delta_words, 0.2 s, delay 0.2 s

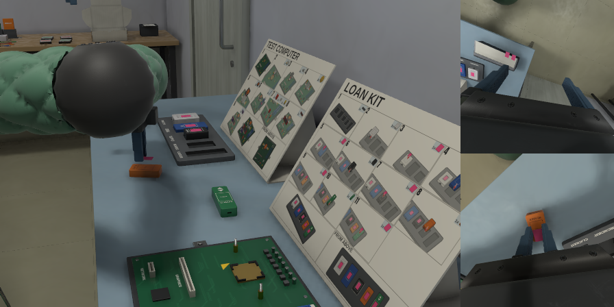R -211 415 1062, 0 100 0, 7 0 100, 19. L -530 108 1683, 0 100 0, -41 0 91, 110. Camera 466, 0 36 93, 100 0 0

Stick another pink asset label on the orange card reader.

R left 3 down 20 near 1 tipaway 0 close 5 L right 0 tipaway 0
